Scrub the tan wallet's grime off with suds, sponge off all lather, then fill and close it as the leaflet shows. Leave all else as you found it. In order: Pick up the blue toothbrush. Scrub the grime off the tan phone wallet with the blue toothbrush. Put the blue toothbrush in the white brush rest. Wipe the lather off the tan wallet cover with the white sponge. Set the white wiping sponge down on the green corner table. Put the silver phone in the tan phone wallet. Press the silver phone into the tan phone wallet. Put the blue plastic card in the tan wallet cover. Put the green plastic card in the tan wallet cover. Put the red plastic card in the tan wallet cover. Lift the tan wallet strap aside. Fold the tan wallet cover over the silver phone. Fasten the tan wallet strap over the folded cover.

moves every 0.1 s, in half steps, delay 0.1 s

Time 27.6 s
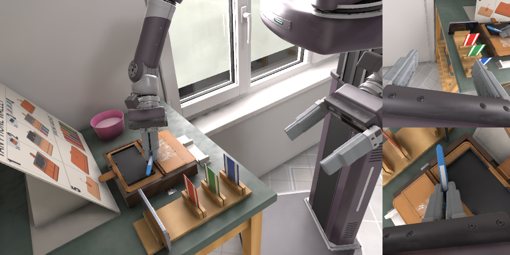C533 R461610378503580440400501496010e494508434 L538575336416549476476506597094e600482332

R480500496499500499500
R475500492
R514500518
R520500523
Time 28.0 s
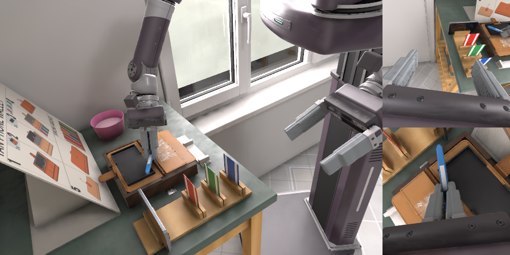C533 R460610379503580440400501496010e493508435 L538575336416549476476506597094e600482332

R480500496497500500500
R475500492
R515500519
R520500523
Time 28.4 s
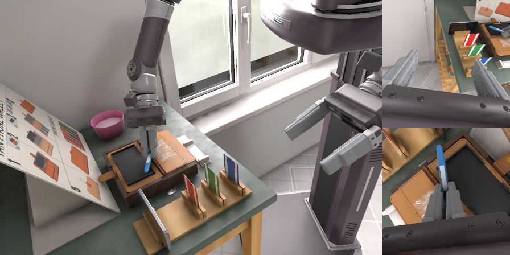C533 R459610380503579439400500496010e493508436 L538575336416549476476506597094e600482332

R480500496499500499500
R475498492
R515500519
R521498521
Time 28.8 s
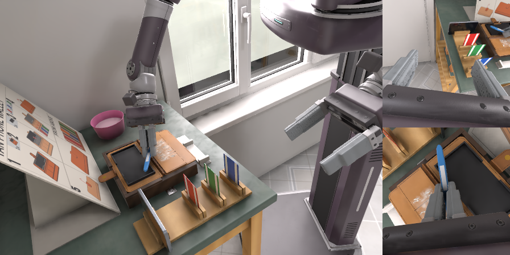C533 R459610381503579439400501496010e492508437 L538575336416549476476506597094e600482332

R481500494499500499500
R465490485499498499500
R489474501501494501500
R526468525503482503500
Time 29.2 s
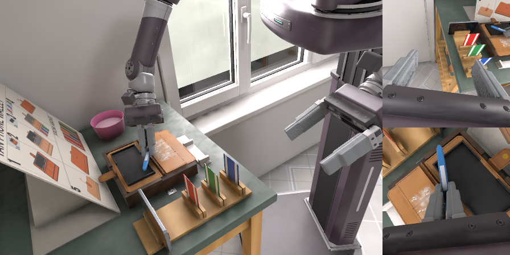C533 R457609382504579438400501495010e492509438 L538575336416549476476506597094e600482332

R558476549506466502500
R576486565507456501500
R584492569506454500500
R576494562504458498500
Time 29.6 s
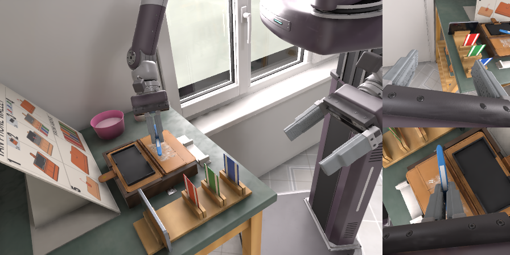C533 R467604391515581443403499474010e491499440 L538575336416549476476506597094e600482332

R564494551501464499500
R543496536500476497500
R519498517
R506498505
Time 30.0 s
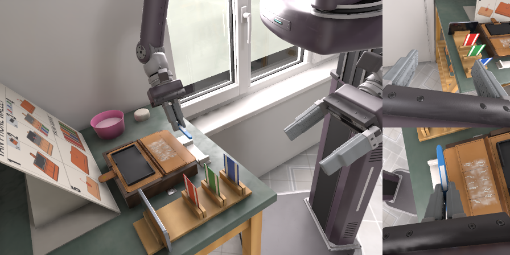C533 R480603401529581449413500451010e490494443 L538575336416549476476506597094e600482332

hold
hold
hold
hold
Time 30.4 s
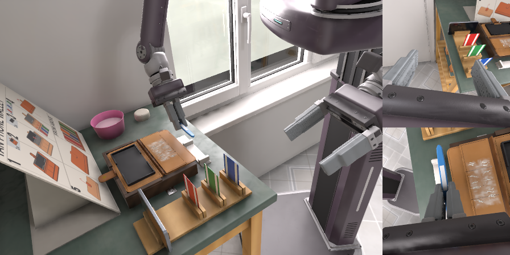C533 R480603402530581449413501450010e490494444 L538575336416549476476506597094e600482332

hold
hold
R518518492
R534540482500498500500
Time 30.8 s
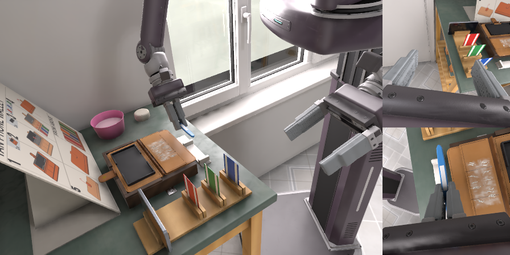C533 R480603402530581449413500450010e490494444 L538575336416549476476506597094e600482332

R536554484
R528558490
R514548496499502501500
R507532501
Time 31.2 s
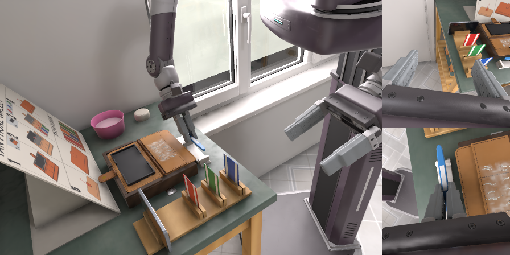C533 R487614398530581450414501449010e492503439 L538575336416549476476506597094e600482332

R503516503
R499506501
hold
R501500501500500500514
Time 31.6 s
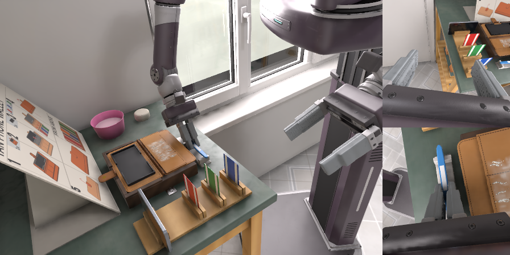C533 R487619398530581449414500450010e492507439 L538575336416549476476506597094e600482332

hold
hold
hold
R500496503
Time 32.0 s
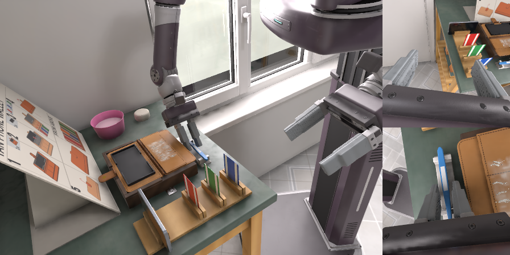C533 R487619398530581449414500450024e492508439 L538575336416549476476506597094e600482332

R499486504
R500476506
R500482503
R500492503
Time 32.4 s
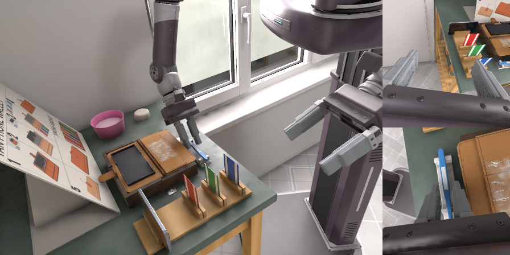C533 R487617399530581449414500450024e492505440 L538575336416549476476506597094e600482332

hold
hold
R499472501500502500500 L496494502494516498500
R495444509499510501508 L490488499487532494497
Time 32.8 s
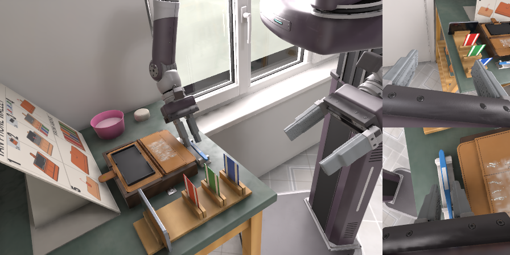C533 R487616399530581449414500450024e492504440 L538575336416549476476506597094e600482332

R479428530494532500500 L487484497478544491500
R464426553493552499509 L484482497474552490500
R455434572490562499500 L484478497470556489500
R448450583492564501507 L484478497468556491495
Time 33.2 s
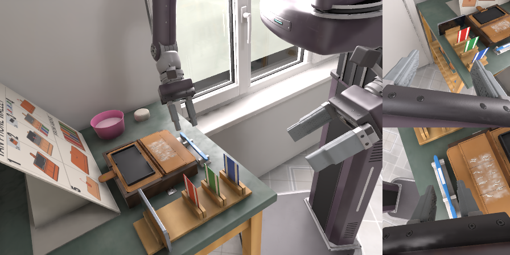C533 R482602404517580442404498470038e491489446 L535572335415553496508521598091e590474327

R443468589492566501500 L484480497467556492500
R442480593493568502507 L485480492466556494500
R442490598495566503500 L485480490466554496500
R441498603495566503506 L487480491466554496495e454466513
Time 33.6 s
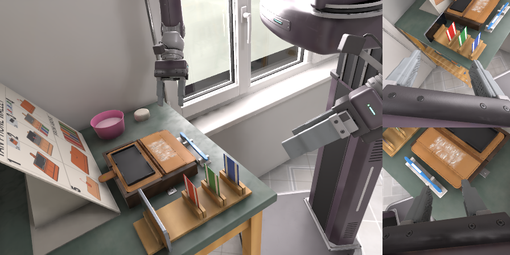C533 R470594423485576436402497520052e490482462 L532568334422560517548541577086e578465326

R440504604495566503500e499506534 L487478491466554496500e456466523
R440512604496564502507e492518552 L484478491464554498500
R443522604496560502500 L485478490463552499500
R448532598497556503503 L487478488463552499495
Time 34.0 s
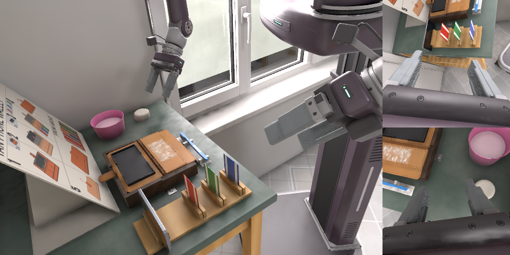C533 R457595444456573448422498563065e489484475 L529564332434569530574555538081e568457330

R463542572497542503500 L485478487463552499500
R480544544499526501500 L484478485463552499497
R491530522500514500500 L485478484463554502500
L486476482463554502500
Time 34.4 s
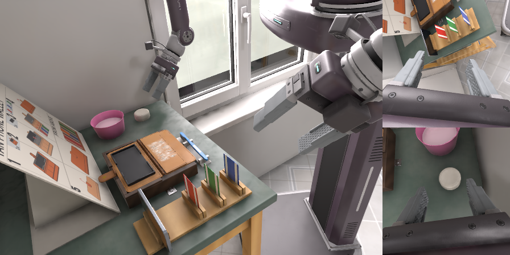C533 R449603460441571462445499584068e488493481 L525560329447578533581558490073e561451335

L486478482462552501500
L485476481460550502495
L483476483460550502500
L482476481460550502497
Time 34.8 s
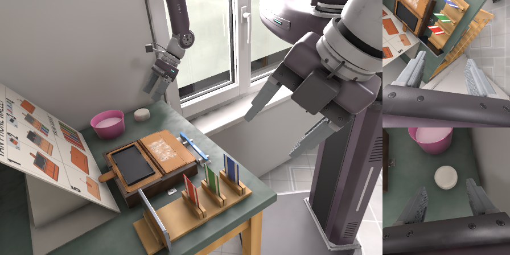C533 R448605460440572464447499585068e488494481 L521555324459587528566549444068e556446341

L482474481460550502500
L482474478460550502497
L482474478459550501500
L482474478459548501500
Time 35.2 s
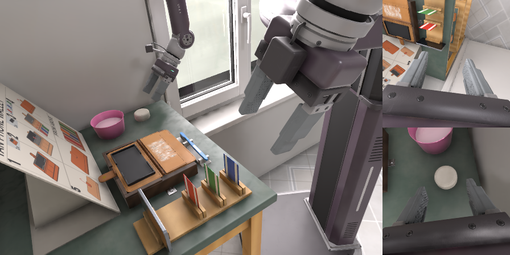C533 R448605460440572464447499585068e488494481 L517550320466593515537528411062e554441348

L482476481465540501500
Re501500499 L485480484472530502500e498486514
L492488491485516502500
L500494497496506502497
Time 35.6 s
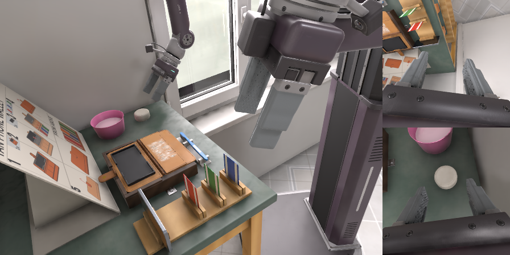C533 R448605460440572464447499585068e488494481 L513545315468595500507502400062e554438354

L501498501500500500497
hold
hold
hold
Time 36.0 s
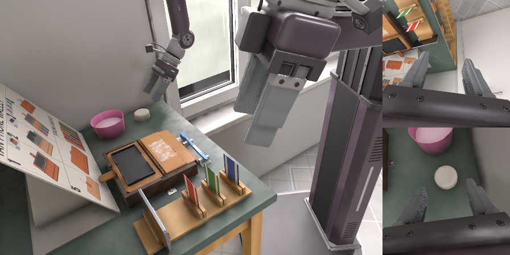C533 R448605460440572464447499585068e488494481 L512545315468595499505500400059e554438354

hold
L504498501
L506498502
hold
hold
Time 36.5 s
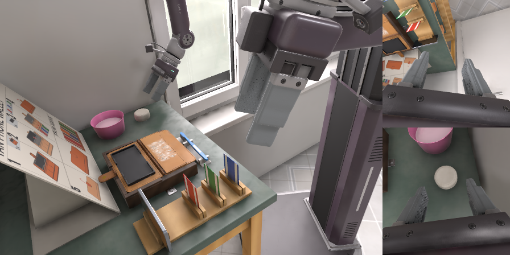C533 R448605460440572464447499585068e488494481 L513545315468595499505500400059e554438354

hold
R475528483500500500497
R453558466500500500497
R453562466
R465552477
